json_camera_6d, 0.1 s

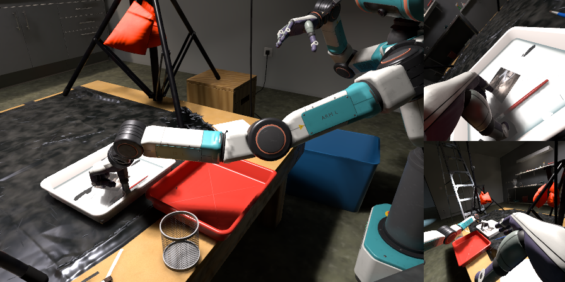R 282 -319 1021, -16 92 -36, -97 -20 -9, 93, tips 15 -10 122, 21 103 119, 4 105 123, -13 105 119, -28 101 98. L -275 139 872, -3 90 43, 84 26 -48, 45, tips 15 -4 122, 15 -91 122, 6 -37 87, -9 -31 79, -18 -32 71. Camera 558, 0 -88 -48
{"right": {"position": [0.282, -0.319, 1.021], "rotation": [0.159, -0.335, -0.929, -0.975, -0.204, -0.094], "gripper": 0.093, "thumb": [0.015, -0.010, 0.122], "index": [0.021, 0.103, 0.119], "middle": [0.004, 0.105, 0.123], "ring": [-0.013, 0.105, 0.119], "little": [-0.028, 0.101, 0.098]}, "left": {"position": [-0.275, 0.139, 0.872], "rotation": [0.543, -0.341, 0.768, 0.839, 0.256, -0.479], "gripper": 0.045, "thumb": [0.015, -0.004, 0.122], "index": [0.015, -0.091, 0.122], "middle": [0.006, -0.037, 0.087], "ring": [-0.009, -0.031, 0.079], "little": [-0.018, -0.032, 0.071]}}

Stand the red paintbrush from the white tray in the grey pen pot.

{"right": {"position": [0.282, -0.319, 1.021], "rotation": [0.160, -0.334, -0.929, -0.974, -0.204, -0.094], "gripper": 0.093, "thumb": [0.015, -0.010, 0.122], "index": [0.021, 0.103, 0.119], "middle": [0.004, 0.105, 0.123], "ring": [-0.013, 0.105, 0.119], "little": [-0.028, 0.101, 0.098]}, "left": {"position": [-0.275, 0.140, 0.873], "rotation": [0.543, -0.341, 0.768, 0.839, 0.256, -0.479], "gripper": 0.042, "thumb": [0.016, -0.007, 0.118], "index": [0.015, -0.088, 0.117], "middle": [0.007, -0.036, 0.086], "ring": [-0.009, -0.031, 0.078], "little": [-0.018, -0.032, 0.071]}}
